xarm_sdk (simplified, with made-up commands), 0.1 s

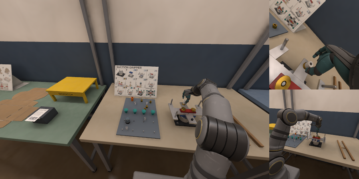R 566 -147 124, 0 1 -100, 100 3 0, 26, tips 13 13 104, 13 66 105, 6 37 63. Base. Camera 28 168 563, 82 9 -57, 11 -99 0
arm.set_servo_cartesian([566.4, -147.5, 124.5, 179.9, -0.4, 91.5])
arm.set_gripper_position(273)
arm.move_thumb(12.5, 13.0, 104.4)
arm.move_index(12.8, 66.1, 105.1)
arm.move_middle(5.7, 36.8, 62.6)
base.move(0.0, 0.0, 0.0)

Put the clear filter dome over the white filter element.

arm.set_servo_cartesian([551.8, -108.5, 161.5, 180.0, -0.4, 93.0])
arm.set_gripper_position(311)
arm.move_thumb(12.6, 10.1, 104.3)
arm.move_index(12.8, 68.5, 105.1)
arm.move_middle(5.7, 36.8, 62.8)
base.move(-0.1, 0.0, 0.0)
